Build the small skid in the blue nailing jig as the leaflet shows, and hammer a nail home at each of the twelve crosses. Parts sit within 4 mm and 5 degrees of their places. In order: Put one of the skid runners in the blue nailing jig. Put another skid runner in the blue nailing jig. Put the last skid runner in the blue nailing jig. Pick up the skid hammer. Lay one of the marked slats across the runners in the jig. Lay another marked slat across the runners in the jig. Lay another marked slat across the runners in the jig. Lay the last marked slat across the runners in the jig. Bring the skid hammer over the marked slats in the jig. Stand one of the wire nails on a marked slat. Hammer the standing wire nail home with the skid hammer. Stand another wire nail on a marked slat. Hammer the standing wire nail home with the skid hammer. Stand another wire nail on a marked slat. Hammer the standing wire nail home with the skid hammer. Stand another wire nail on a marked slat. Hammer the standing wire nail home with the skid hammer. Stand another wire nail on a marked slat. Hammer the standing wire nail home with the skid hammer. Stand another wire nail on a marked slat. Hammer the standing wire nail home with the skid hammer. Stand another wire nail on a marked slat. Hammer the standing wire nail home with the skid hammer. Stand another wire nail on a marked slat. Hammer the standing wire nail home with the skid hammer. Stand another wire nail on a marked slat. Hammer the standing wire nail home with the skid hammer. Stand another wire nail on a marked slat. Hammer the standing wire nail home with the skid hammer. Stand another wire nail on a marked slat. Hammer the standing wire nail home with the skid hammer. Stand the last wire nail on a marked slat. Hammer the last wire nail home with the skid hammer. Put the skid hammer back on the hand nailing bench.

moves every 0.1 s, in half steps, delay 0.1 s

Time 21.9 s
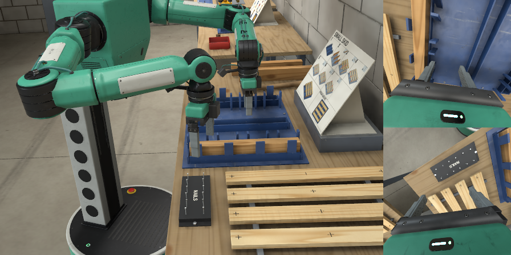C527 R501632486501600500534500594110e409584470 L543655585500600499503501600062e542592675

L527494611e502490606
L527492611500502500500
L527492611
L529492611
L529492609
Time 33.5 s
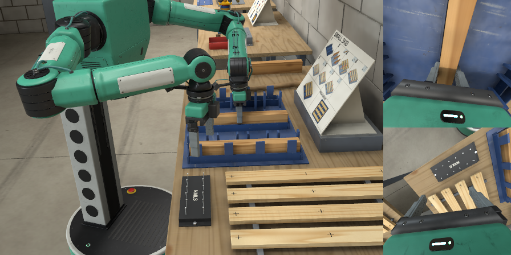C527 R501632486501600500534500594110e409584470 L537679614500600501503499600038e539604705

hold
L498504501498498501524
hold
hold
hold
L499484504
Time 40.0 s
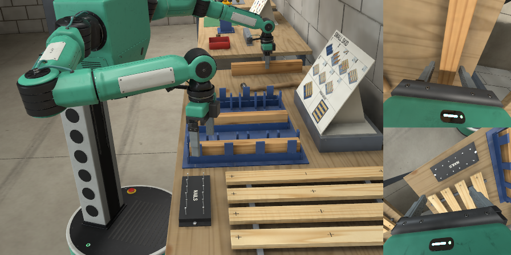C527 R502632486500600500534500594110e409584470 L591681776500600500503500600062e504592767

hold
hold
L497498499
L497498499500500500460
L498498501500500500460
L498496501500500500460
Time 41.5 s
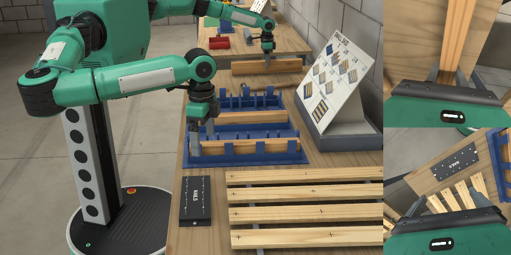C527 R502632487500600500534500594110e409584470 L591677777500600500503500600038e503591767

L490398484
L477416459
L466444434
L457472416
L452490407
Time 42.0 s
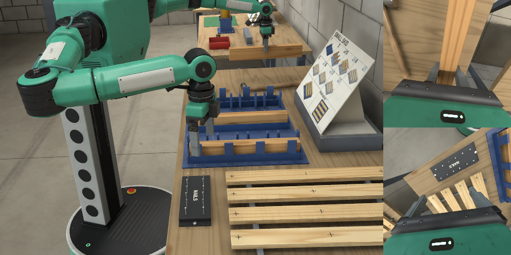C527 R502632486500600500534500594110e409584470 L587656769500600500503500600038e495583774

L450496403
L450498403
L451498405
L451498405
L450498403
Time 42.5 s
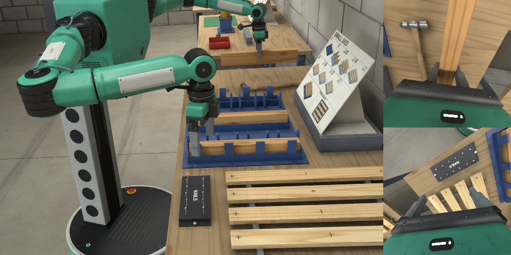C527 R502632486500600500534500594110e409584470 L574656744500600500503500600038e489581777

L450496403
L450496403
L451498405
L451498405e529504485
L451498405
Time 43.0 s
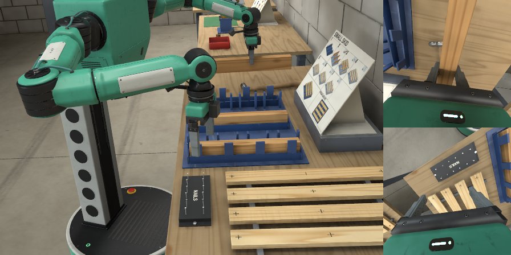C527 R502632486500600500534500594110e409584470 L562656718500600500503500600038e491582776

L451496405
L449496406
L451496405
L452498407
L452498409e553518458
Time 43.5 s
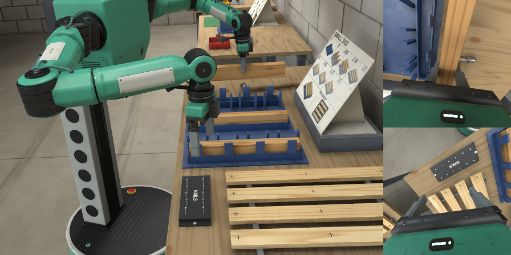C527 R502632486500600500534500594110e409584470 L549656692500600500502500600038e500585770

L458496419e549514459
L467496438e540512464
L477496459e527508475
hold
hold
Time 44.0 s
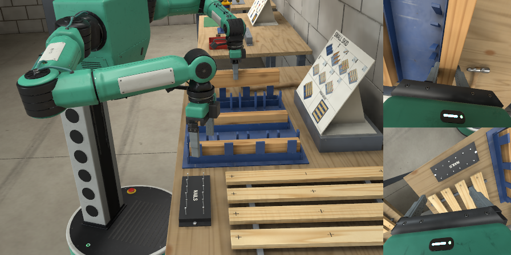C527 R502632486500600500534500594110e409584470 L539656673500600500503500600038e511589761

L498496501
hold
L498506501
L496524501
L494544502
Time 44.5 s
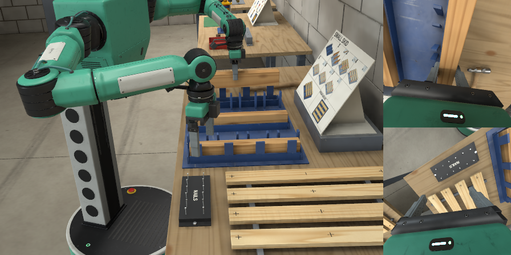C527 R501632486500600500534500594110e409584470 L539657672500600500503500600038e511589761

L496556501
L498558501
L498554501
L498544501
L498530501
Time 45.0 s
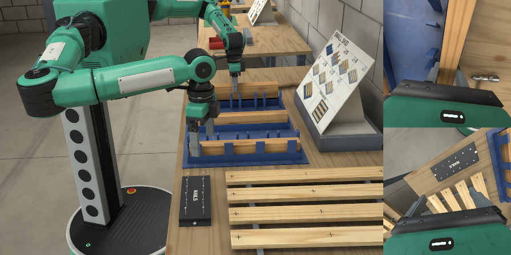C527 R502632486500600500534500594110e409584470 L539672673500600500503500600038e512595759

L498524501
L498522501
L498514501
L498504501
hold
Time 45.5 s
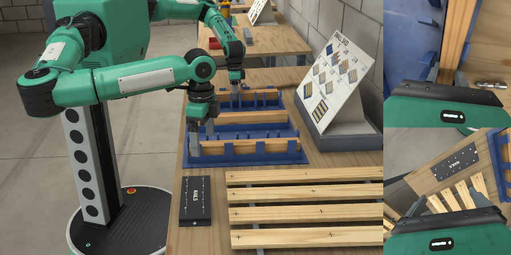C527 R501632486500600500534500594110e409584470 L539679672500600500503500600038e512598758

hold
L498504501498500501516
hold
hold
hold
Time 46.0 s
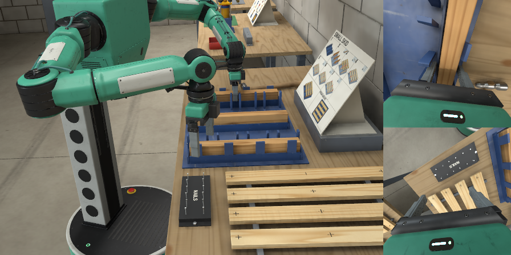C527 R501632486500600500534500594110e409584470 L539680672500600500503500600054e512598758

L496492501
L498470501e503486501
L499442503e500474506
L499414504500504500500e497468510
L499402504500510500500e494468513
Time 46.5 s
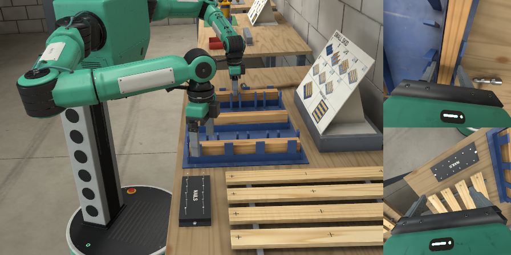C527 R502632486500600500534500594110e409584470 L539672673500600499503501600054e512595759

L502424510500520500500e493474511
L504456516500532500500
L505482519501536502500
L505494519500538500500
L506498517500538500500
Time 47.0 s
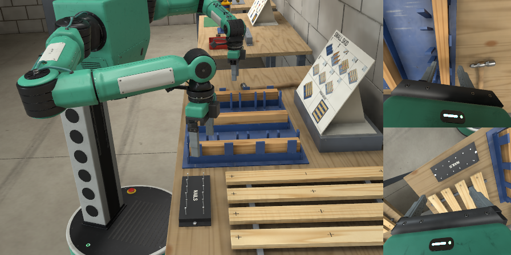C527 R501632486500600500534500594110e409585470 L540658676499600499528501596054e509588763

L505500519502538499500
L505500519502538499500
L505500519500538500500
L504498518500536500500
L504498518499536498500
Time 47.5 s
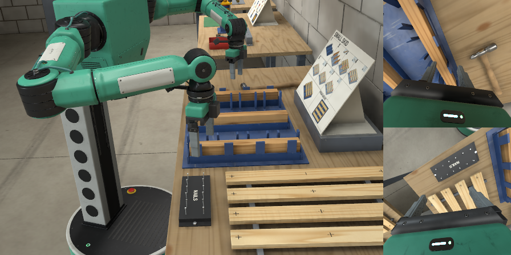C527 R501632486500600500534500594110e409585470 L542658681499600500560501580054e506587765

L504498518499538498500
L505500519500538500500
L505500519500538500500
L504500518500538500500
L504498518500538500500
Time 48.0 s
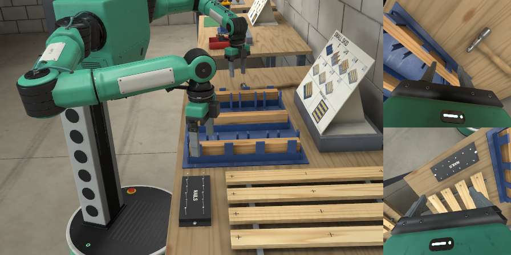C527 R501632486500600500534500594110e409585470 L543658686500600499584501554054e503586768

L504498518500536500500e495492504
L505498519500536500500e495488504
L505498519499538498500
L504500518499538498500
L504500518502538499500
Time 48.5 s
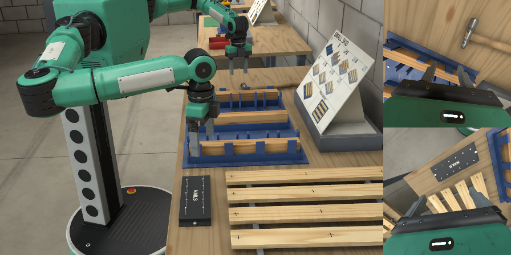C527 R501632486500600500534500594110e409584470 L545658690500600499598501521054e500584770

L504498518502538499500
L505498519500538500500
L505498519499538498500
L505500519499536498500
L504500518500536500500
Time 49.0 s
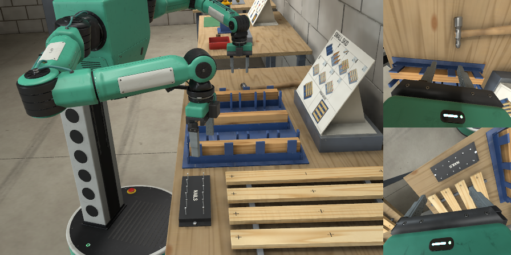C527 R501632486500600500534500594110e409584470 L547658695500600500599500485054e498584772

L506498517500538500500
L506498517500538500500
L504498518500538500500
L505498519500538500500
L505498519499538498500
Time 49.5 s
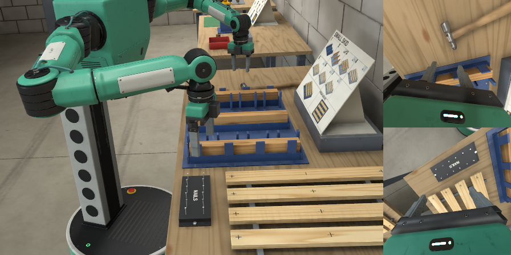C527 R501632486500600500534500594110e409584470 L549658700499600500587501451054e495583773

L504500518499536498500
L504500518502536499500
L504498518502538499500
L504498518499538498500
L504498518499538498500
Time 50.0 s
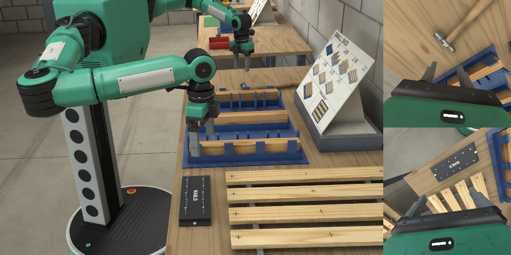C527 R502632486500600500534500594110e409584470 L550658705500600500565500424054e493582775

L504498518500538500500
L504498518500536500500
L505500519500536500500
L505500519500538500500
L504498518500536500500
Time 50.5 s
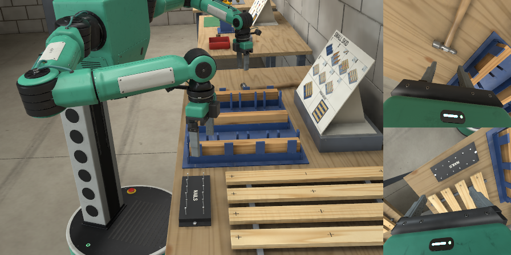C527 R501632486500600500534500594110e409584470 L552658710499600500534500406054e490582776

L503498514500530500500
L502498510499522498500
hold
L498498501500504500500
hold
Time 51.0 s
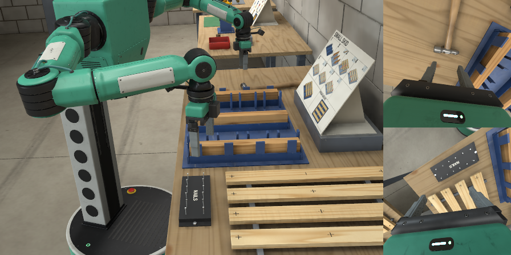C527 R501632486500600500534500594110e409584470 L553658712500600499514499401054e489581777

hold
L511516502
L525536506
L537554508502498499500
L546566509e544518474
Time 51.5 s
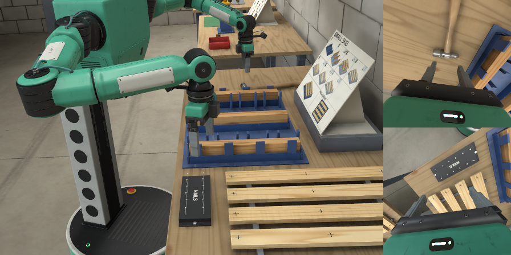C527 R501632486501600500534500594110e409584470 L557664713499600499514500401054e491582776

L545570507e543520472
L539568507e537520474
L523566505
L511558502
L503548501
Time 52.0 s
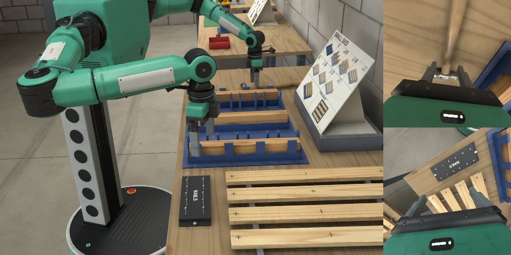C527 R502632486500600500534500594110e409584470 L567683715499600500514500401054e501588769

L500536500
L498520501
hold
hold
hold
L500496500499500498460
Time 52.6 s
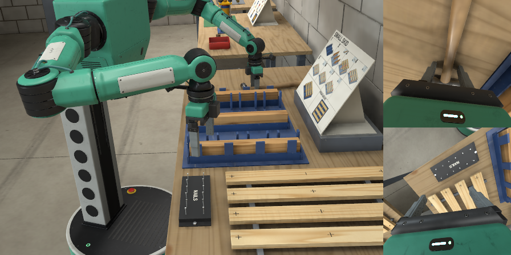C527 R501632486500600500534500594110e409584470 L567690715500600500514500401054e503591767

L500498500500500500460
L498498501500500500460
L498498501500500500476
hold
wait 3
L498484501
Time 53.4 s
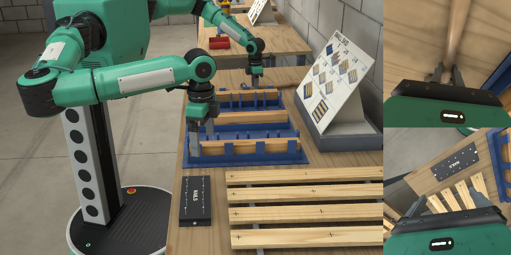C527 R501632486500600500534500594110e409584470 L567689715500600500514500401024e503591767

L498458501
L498426501
L496398499
L497386497
L496388495502494499500
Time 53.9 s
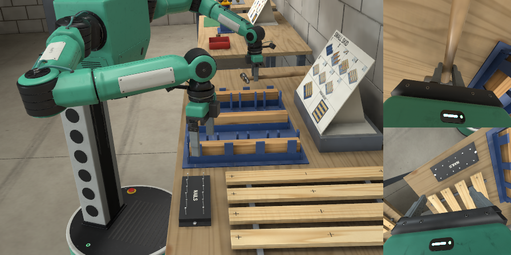C527 R502632486500600500534500594110e409584470 L567673715500600500514500401023e499587770

L492402490502484499500
L488424483500474500500
L486450479498466501500
L486472478500464500500
L486484478500464500500
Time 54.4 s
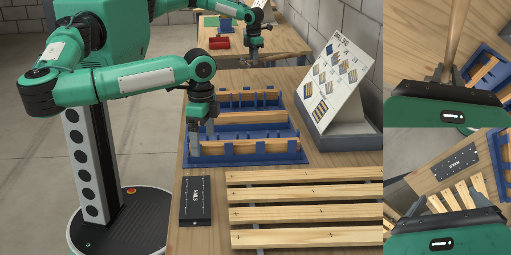C527 R502632486500600500534500594110e409584470 L565653711500600500536500407023e496582773

L486486478500464500500
L486486478500464500500e511496494
L484486478500464500500e511492494
L484486478498464501500
L484486478498464501500
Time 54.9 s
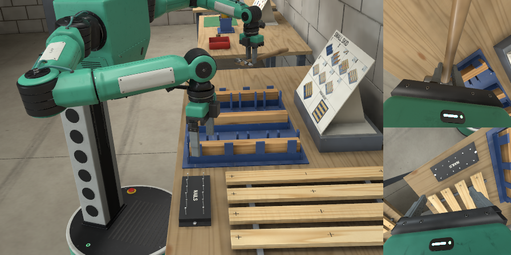C527 R502632486500600500534500594110e409584470 L561651705501600501566500424023e497582772

L484486478501464502500
L486486478501464502500
L486486478500464500500
L486486478500464500500
L484486478500464500500
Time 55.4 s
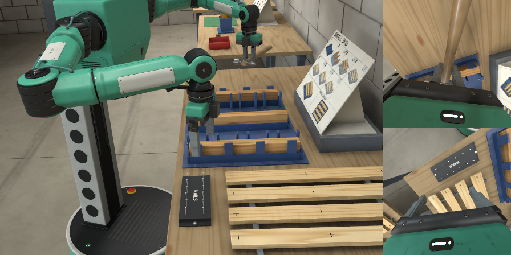C527 R502632486500600500534500594110e409584470 L558648699500600501588500452023e499582771

L484486478500464500500
L484486478498464501500
L486486479498464501500
L486486479500466500500
L486486478500466500500
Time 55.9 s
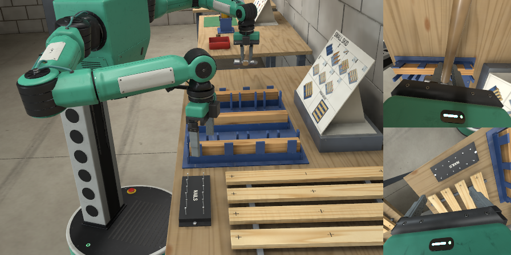C527 R502632486500600500534500594110e409584470 L554646693500600500599500485023e501582770

L486488479500468500500
L488490485500474500500
L491492493500484500500
L495494498
L497494499
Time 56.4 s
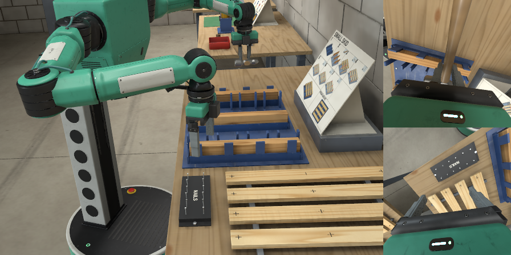C527 R502632486500600500534500594110e409584470 L552644689500600501600500508023e503582768

hold
hold
B503498504
B510490515
B521480530
B531471543
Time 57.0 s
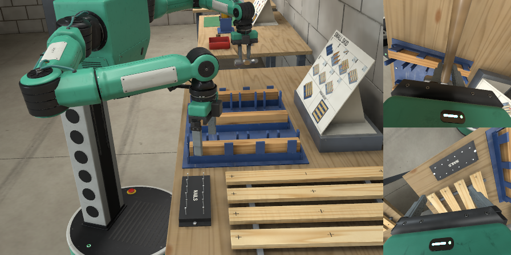C527 R505631487501600500533500595110e413584468 L551644691500600500600500510023e502582768

B539465553
B542462558
B542463559
B539466555
B532471545
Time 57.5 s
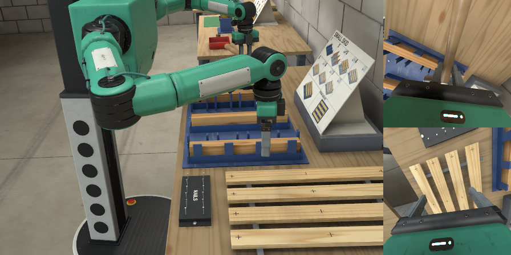C527 R547633484500600501514499599110e460584450 L553644693500600501596500529023e488583761

B522479532
B511489517
hold
hold
hold
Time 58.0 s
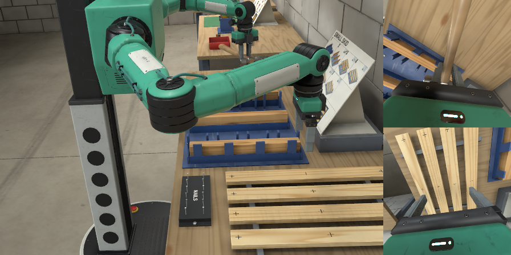C527 R567632487500600500504500600110e484584444 L552644696500600501592500538023e481582756

hold
hold
hold
hold
hold
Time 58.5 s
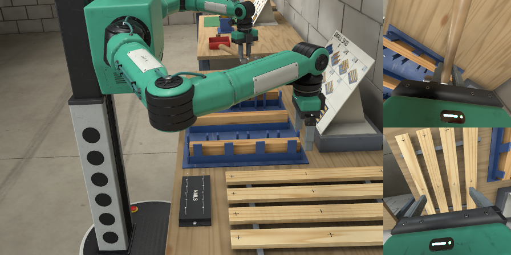C527 R567632487500600500504500600110e484584444 L552644696500600501592500538023e482582756

hold
R495510516500500500468
R491522536
R488534556
R486540566
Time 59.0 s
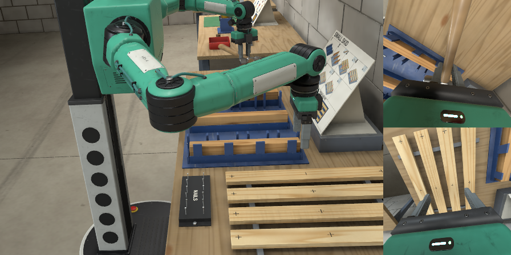C527 R566635491500600500504500600078e485585444 L552644696500600501592500538023e482582756

R484544573
R482546575
R482546575
R484542571
R488532554
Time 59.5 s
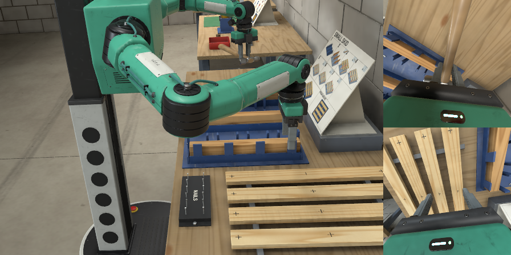C527 R563647511500600500504500600078e493591449 L552644696500600501592500538023e482582756

R491524538
R495512518
R496502506
hold
hold
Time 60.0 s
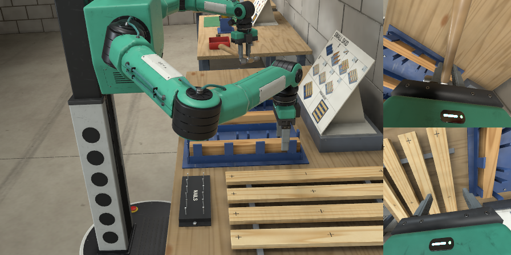C527 R561653520500600500504500600078e497595452 L552644696500600501592500538023e481582756

hold
hold
R498498496
hold
R498500496
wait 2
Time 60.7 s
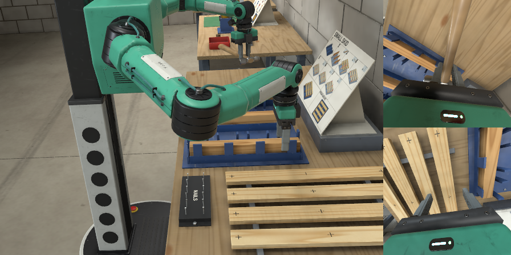C527 R561653519500600500504500600078e497595452 L552644696500600501592500538023e481582756

R498498500
R506506500
R518522497
R534542495
R548556494e533516525
R554564494500500500500e537522531
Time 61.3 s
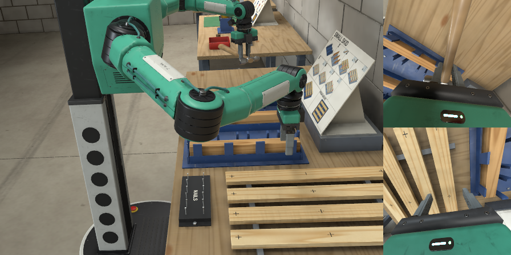C527 R566658519500600500504500600078e499597453 L552644696500600501592500538023e481582756

R550566494
R540566495
R530564495
R522558497
R514548498
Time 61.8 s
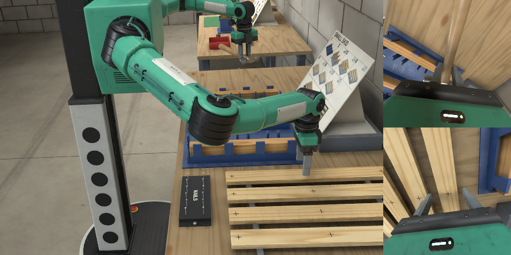C527 R578676518499600500504500600078e506604461 L552644696500600501592500538023e481582756

R508530500
R502512500
hold
hold
R498498498500500500460
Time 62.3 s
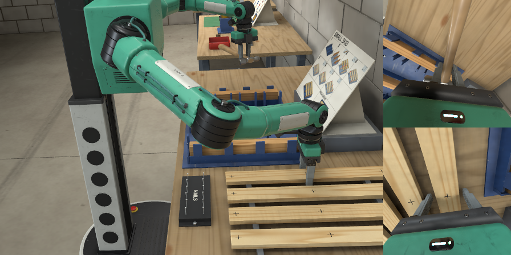C527 R581683518500600500504500600078e508607463 L552644696500600501592500538023e481582756

R498498498500500500460
R498498500500500500460
R498498500500500500460
R498498500500500500490
R498498498500500500490
R498498498500500500490
hold
R498484500
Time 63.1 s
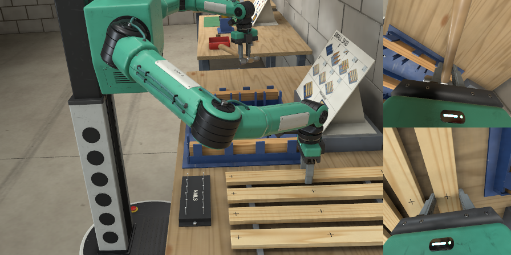C527 R581683518500600500504500600058e508607463 L552644696500600501592500538023e481582756

R498456500
R494426502500502500500
R482404509500506500500
R459416519500514500500
R429450536500526500500
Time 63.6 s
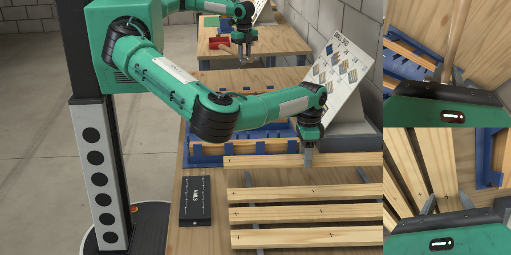C527 R578667519500600500508500600058e507602461 L552644696500600501592500538023e481582756

R415480549500536500500
R420492559500538500500
R438498564500538500500
R460500571500536500500
R478500579502536502500e541518539
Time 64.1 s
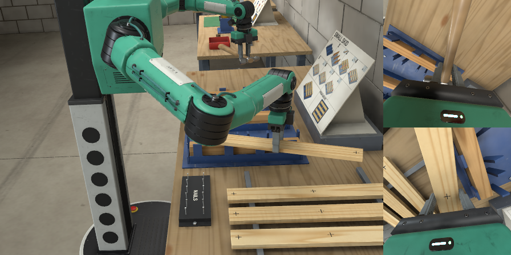C527 R560663534500600499540501592058e504602458 L552644696500600501592500538023e481582756

R491500582502538500500e550518548
R503498582500538500500
R509498586500536500500
R517498588500536500500
R521500589500536498500
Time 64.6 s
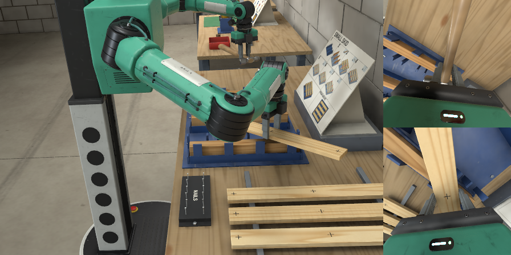C527 R560664557499600500570501572058e517607472 L552644696500600501592500538023e481583756

R525498591502536498500
R525498589502538498500
R525498589500538500500
R527498589500536500500
R527498591500536498500
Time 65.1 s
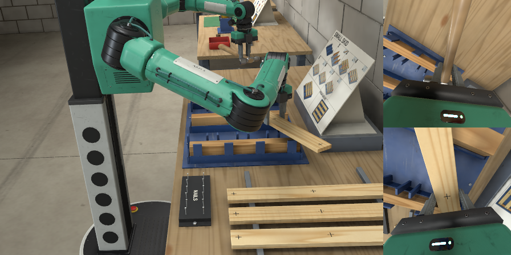C527 R567664582499600500591501542058e530613494 L552644696500600501592500538023e481583756

R527498589500536498500
R527498589502538498500
R527498589502538498500
R522498577500532498500
R516496562500524498500
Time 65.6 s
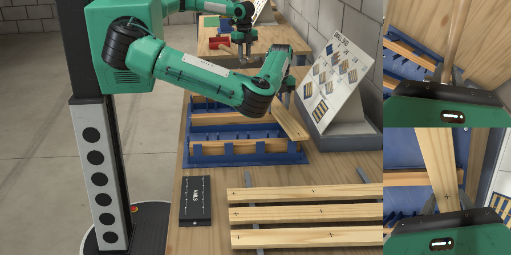C527 R575665607499600500600501507058e538615519 L552644696500600501592500538023e481583756

R509496538502516498500
R504496514
hold
hold
hold
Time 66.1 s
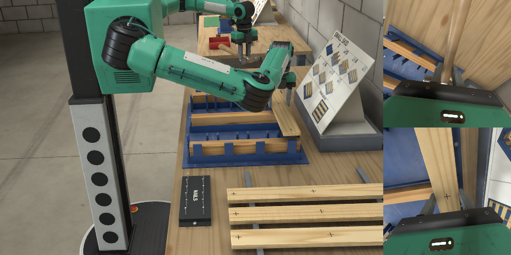C527 R577665614499600500600501498058e539615528 L552644696500600501592500538023e482583756

R504504500498504500500
R510512500498506500500
R508518500500504500500
R502522500
R498524498
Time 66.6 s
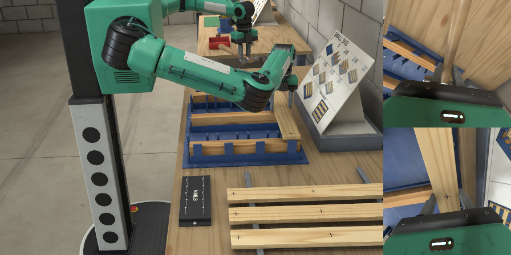C527 R579668614499600500600501494058e539615529 L552644696500600501592500538023e481583756

R498524498
R498526498
hold
hold
R498512496500500500500
